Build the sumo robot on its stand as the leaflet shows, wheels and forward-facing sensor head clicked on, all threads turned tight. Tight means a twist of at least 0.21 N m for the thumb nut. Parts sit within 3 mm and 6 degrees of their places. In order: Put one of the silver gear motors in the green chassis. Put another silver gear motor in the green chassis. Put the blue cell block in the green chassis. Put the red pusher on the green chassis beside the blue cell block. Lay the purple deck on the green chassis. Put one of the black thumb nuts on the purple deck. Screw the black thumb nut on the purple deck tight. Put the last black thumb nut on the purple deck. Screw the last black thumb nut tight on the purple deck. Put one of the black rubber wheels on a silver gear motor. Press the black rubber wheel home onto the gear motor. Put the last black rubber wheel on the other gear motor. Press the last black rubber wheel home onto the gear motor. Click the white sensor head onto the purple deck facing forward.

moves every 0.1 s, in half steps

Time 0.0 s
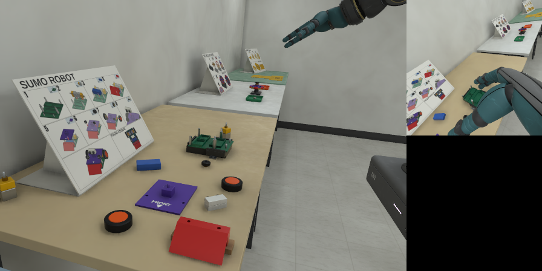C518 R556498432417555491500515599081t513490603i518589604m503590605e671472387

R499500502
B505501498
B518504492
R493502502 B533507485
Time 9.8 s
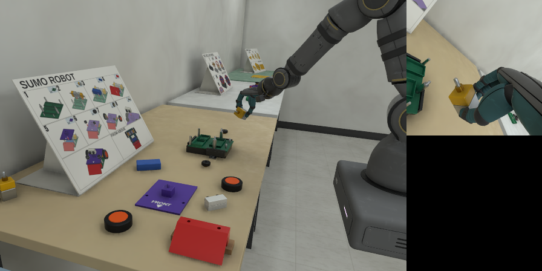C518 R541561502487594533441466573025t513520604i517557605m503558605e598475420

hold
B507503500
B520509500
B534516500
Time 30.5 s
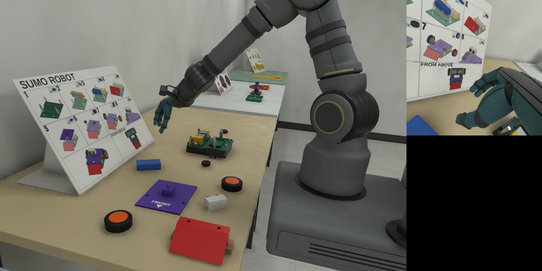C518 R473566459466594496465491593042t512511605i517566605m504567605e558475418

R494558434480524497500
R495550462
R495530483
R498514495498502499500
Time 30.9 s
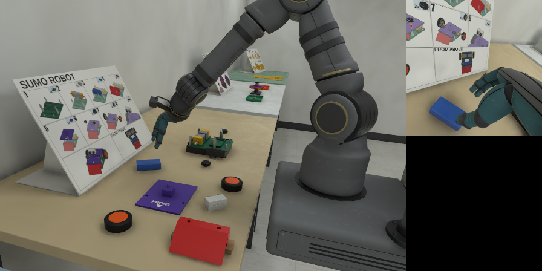C518 R473574451467594492475499597042t512511605i517566605m504567605e553477419

hold
hold
hold
R492522499t500499500i500502500m500501500
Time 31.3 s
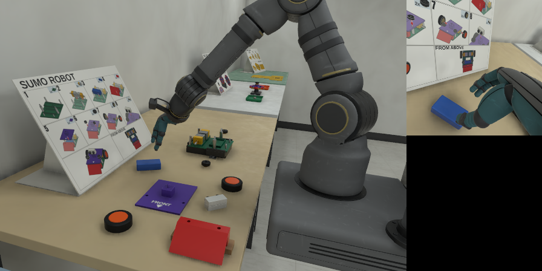C518 R472575450467594492476500597043t512511605i517566605m504567605e553477419

R484544496
R479562494m500501500
R476564495
R481556495e463538531
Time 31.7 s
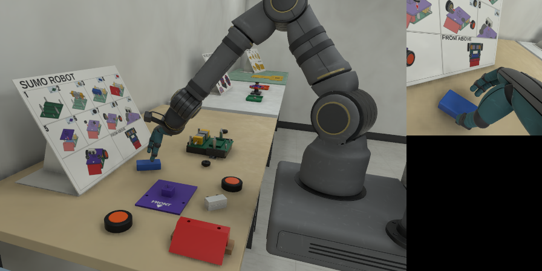C518 R469584449467594492476500597045t512511605i517568605m504568605e547482423

R484544496
R491526497
hold
R497504501
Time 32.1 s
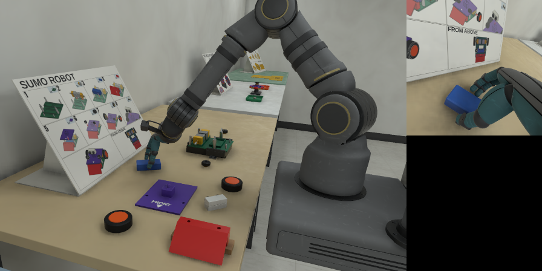C518 R468589449467594492476500597045t512511605i517568605m504568605e543486426

hold
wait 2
Rt500505500i500495500m500495500
hold
Rt500505500i500495500m500495500
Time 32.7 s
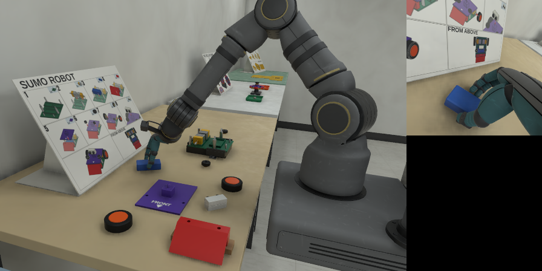C518 R467589449467594492476500597038t513514605i517565605m504564605e543486426

Rt500505500i500495500m500495500
Rt500505500i500495500m500495500
Rt500505500i500495500m500495500
Rt500502500i500499500m500499500
